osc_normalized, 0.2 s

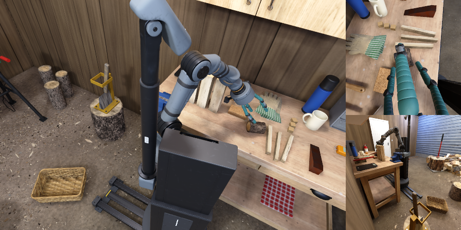R 383 -272 1012, 14 -68 -72, -78 -52 35, 81. Base. Camera -482 30 1753, 69 11 -72, 24 -97 9

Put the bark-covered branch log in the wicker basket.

[-0.025, -0.009, -0.038, -0.005, -0.008, -0.012, -0.75, 0.000, 0.000, 0.000]
